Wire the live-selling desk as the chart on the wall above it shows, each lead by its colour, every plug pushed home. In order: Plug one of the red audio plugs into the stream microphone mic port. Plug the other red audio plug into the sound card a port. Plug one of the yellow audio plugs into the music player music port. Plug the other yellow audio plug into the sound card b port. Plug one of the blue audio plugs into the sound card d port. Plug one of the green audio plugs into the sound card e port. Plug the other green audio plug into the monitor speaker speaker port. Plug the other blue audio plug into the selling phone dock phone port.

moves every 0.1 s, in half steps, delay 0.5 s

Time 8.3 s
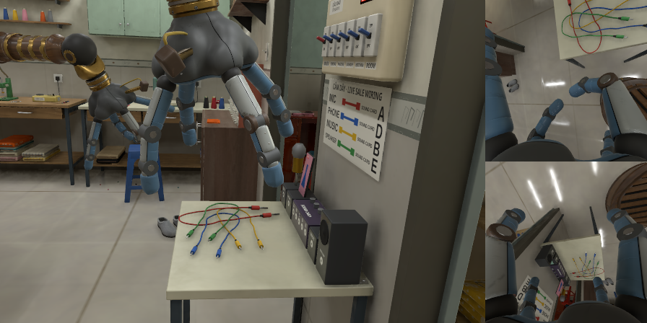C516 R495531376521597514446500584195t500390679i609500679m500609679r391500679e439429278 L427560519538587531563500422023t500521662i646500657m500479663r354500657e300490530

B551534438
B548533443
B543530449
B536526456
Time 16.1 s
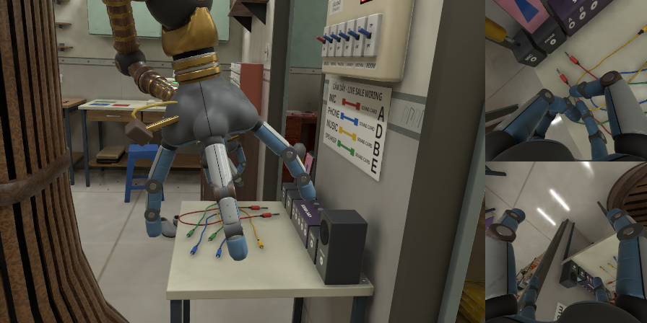C516 R498550373525597503490500600195t500390679i609500679m500609679r391500679e402448312 L503594530555583501518489402023t500521663i477500635m500479663r458500679e398506604

Li500500495r512500492
Li501500495r512500492
Li501500495r511500491
Li501500495r511500491
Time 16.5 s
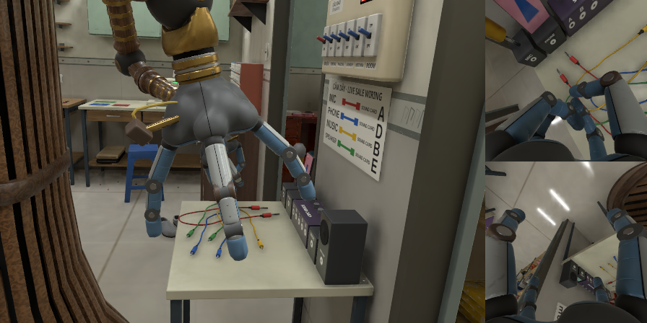C516 R499550373525597503490500600195t500390679i609500679m500609679r391500679e402448312 L503594530555583501518489402023t500521662i473500623m500479663r478500670e398506604

Lr510500490
Lr510500490
Lr509500490
Lr509500489
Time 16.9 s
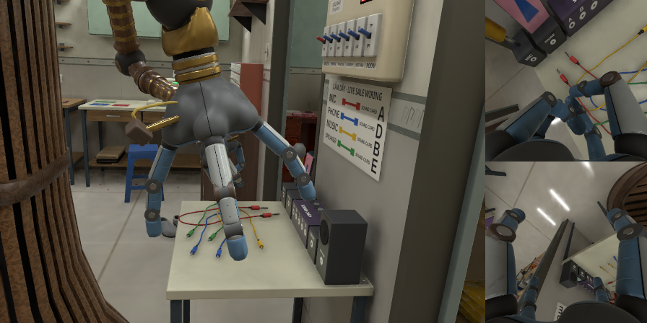C516 R499550373525597503490500600195t500390679i609500679m500609679r391500679e402448312 L503594530555583501518489402022t500521663i473500617m500479663r491500662e398506604

Lr508500489
Lr508500489
L502504501r508500490
L506512502r507500490
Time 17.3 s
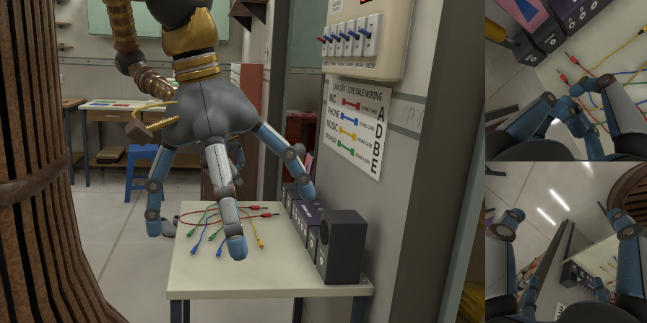C516 R499550373525597503490500600195t500390679i609500679m500609679r391500679e402448312 L503594530555583501518489402023t500521663i474500614m500479663r505500648e398506604

L516522503r507500491
L526534504r507500490
L530544508
L533548508r507500490
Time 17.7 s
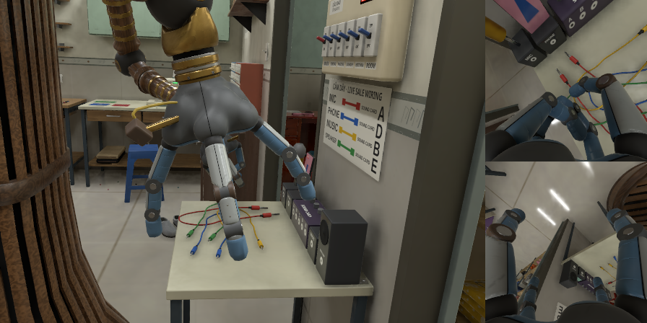C516 R499550373525597503490500600195t500390679i609500679m500609679r391500679e402448312 L503595530555583501518489402023t500521663i473500611m500479663r511500642e398506604

L529546507498502499500r507500489
L523540507
L516534506r507500489
L510528504
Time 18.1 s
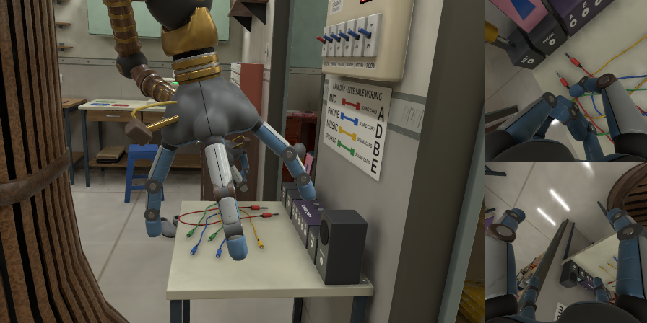C516 R498550373525597503490500600195t500390679i609500679m500609679r391500679e402448312 L508601530555584501518489402023t500521663i473500611m500479663r513500640e400508601

L506520502
L505514504r507500488
L502510504
L499506502
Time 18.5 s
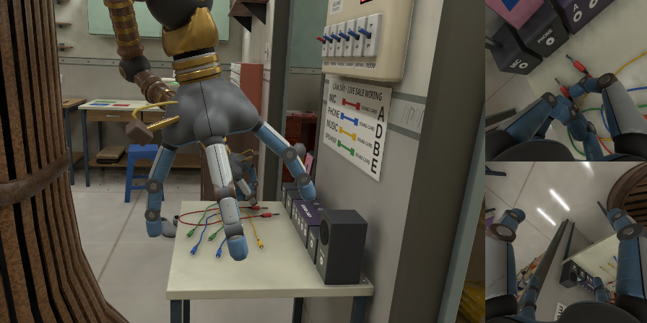C516 R499550373525597503490500600195t500390679i609500679m500609679r391500679e402448312 L514611532555583500517489402023t500521663i473500610m500479663r514500640e404511596

L499504502
hold
hold
hold
